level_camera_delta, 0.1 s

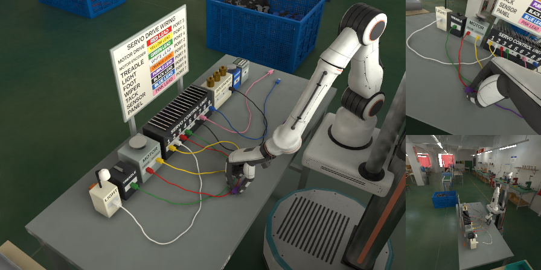R 113 1073 882, -14 96 -23, -83 1 55, 0, tips 21 50 176, 23 82 178, 9 62 102, -14 58 90, -30 56 82. Base. Camera 1095, -1 67 74, 100 1 0

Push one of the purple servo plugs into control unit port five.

R499483500500500500501t502519494i503482494m500500495r500500496l501501496 B500500500
